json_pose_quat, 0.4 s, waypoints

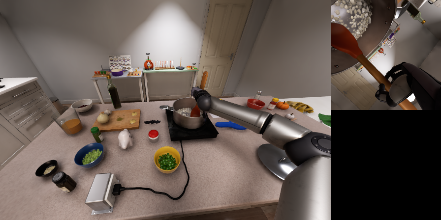R 694 -275 1181, 67 -72 -18, 73 68 -1, 7, tips 16 25 91, 15 51 91, 5 38 53, -8 37 47. Base. Head -6 35. Camera 138 -11 1465, 81 -8 -58, -10 -99 0
{"arm": {"position": [0.694, -0.275, 1.181], "rotation": [0.587, 0.304, 0.705, -0.257], "gripper": 0.007, "thumb": [0.016, 0.025, 0.091], "index": [0.015, 0.051, 0.091], "middle": [0.005, 0.038, 0.053], "ring": [-0.008, 0.037, 0.047]}, "base": [0.000, 0.000, 0.000], "head": [-0.100, 0.617]}

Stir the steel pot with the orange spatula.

{"arm": {"position": [0.753, -0.286, 1.181], "gripper": 0.000, "thumb": [0.018, 0.048, 0.077], "index": [0.020, 0.029, 0.073]}}
